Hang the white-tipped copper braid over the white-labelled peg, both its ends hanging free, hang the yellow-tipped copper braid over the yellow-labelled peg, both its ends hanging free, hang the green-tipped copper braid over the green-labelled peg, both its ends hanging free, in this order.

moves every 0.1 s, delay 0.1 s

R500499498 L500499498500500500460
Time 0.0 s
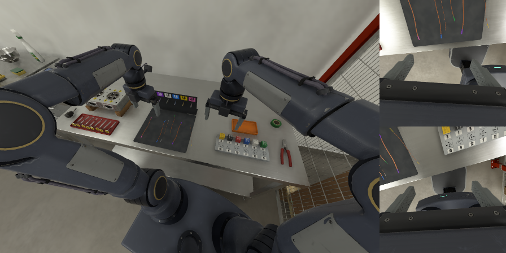C553 R528603330500600500591500459110e558536257 L449608351500600500591500459110e433537275

L501503500500499500460
L503509503500498500460
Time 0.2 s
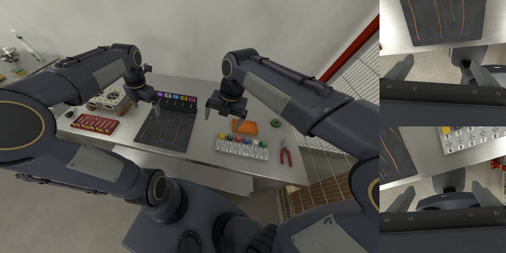C553 R528602329500600500591500459110e558536257 L449608351500600500591500459110e434537275

R501500499 L505520508500496500500
L507531514501495500500
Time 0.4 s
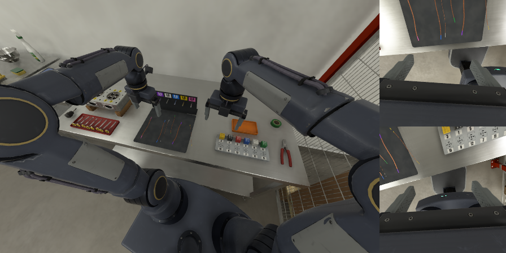C553 R528602329500600500591500459110e558536257 L450612353500600500592500462098e434537278

L508539517501494500460
L508542517500494500460
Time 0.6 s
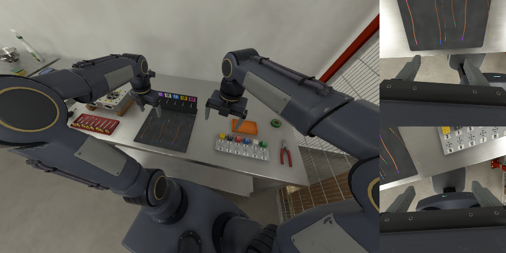C553 R528603330500600500591500459110e558536257 L452621357500600500594500466069e435537284

L507543516500494500460
L507544514501494500464
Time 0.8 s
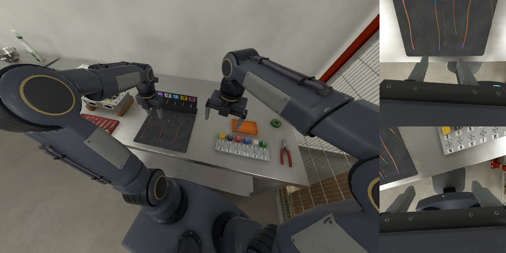C553 R528603330500600500591500459110e558536257 L453634361500600499596500472033e436538292

L507544513501494500500
L506544512501494500500
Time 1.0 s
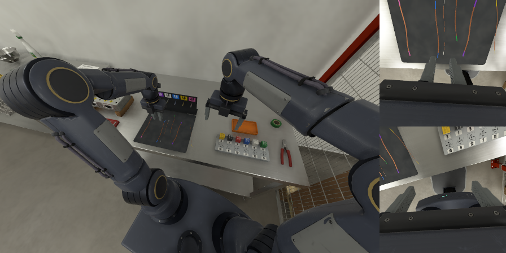C553 R528603329500600500591500459110e558536257 L454641364500600499597500475019e438540300

L505546511501494500500
L504547509501494500500
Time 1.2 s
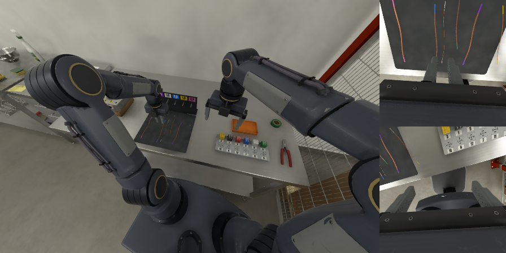C553 R528603329500600500591500459110e558536257 L456651366500600500598500479018e439543308

L504543506501494500500
L503536503501494500500
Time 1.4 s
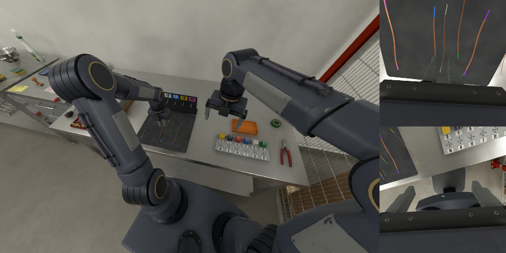C553 R528603329500600500591500459110e558536257 L456663368500600500599500485018e441546315

L501526500500494500500
L501517499500496500500
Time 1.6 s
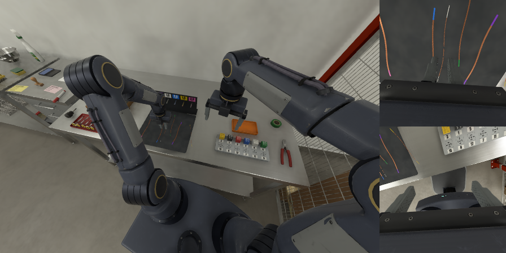C553 R528603329500600500591500459110e558536257 L457669368500600499599500489018e442549320

L500507500501498500500
L500502499
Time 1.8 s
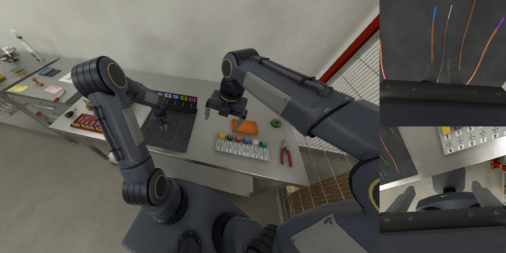C553 R528603329500600500591500459110e558536257 L456670368500600500599500490018e442550321

hold
hold
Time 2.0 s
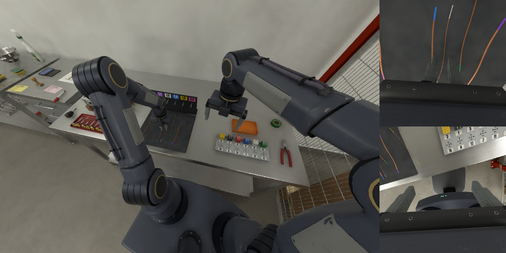C553 R528603329500600500591500459110e558536257 L456670369500600500600500490018e442550322

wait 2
L501498498
hold
